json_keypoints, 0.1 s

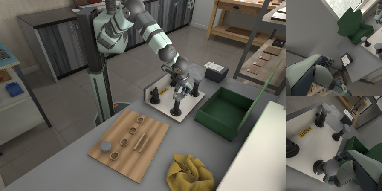R 470 -465 130, -25 -19 -95, 74 59 -31, 36, tips 11 12 104, 20 62 105, 5 59 105, -8 34 49. L 491 42 423, 0 1 -100, -91 41 1, 81, tips 13 10 103, 18 -89 104, 3 -89 105, -11 -90 102. Base. Camera 357 -1107 669, -7 76 -65, 100 9 0
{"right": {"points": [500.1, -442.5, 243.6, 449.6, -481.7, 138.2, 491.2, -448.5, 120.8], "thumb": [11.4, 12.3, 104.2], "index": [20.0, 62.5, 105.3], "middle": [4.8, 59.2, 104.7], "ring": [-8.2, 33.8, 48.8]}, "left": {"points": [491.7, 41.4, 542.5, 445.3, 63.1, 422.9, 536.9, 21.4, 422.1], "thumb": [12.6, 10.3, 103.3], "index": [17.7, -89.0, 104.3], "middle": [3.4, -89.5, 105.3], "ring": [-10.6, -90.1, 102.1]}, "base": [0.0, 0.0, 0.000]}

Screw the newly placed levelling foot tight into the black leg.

{"right": {"points": [506.8, -458.3, 245.5, 450.7, -468.3, 137.9, 489.1, -460.8, 125.1], "thumb": [13.5, 29.6, 101.1], "index": [18.9, 52.7, 103.1], "middle": [4.6, 50.5, 101.8], "ring": [-8.2, 34.8, 48.1]}, "left": {"points": [491.0, 41.6, 542.6, 444.8, 63.3, 422.9, 536.3, 21.5, 422.3]}, "base": [-0.1, 0.0, -0.001]}
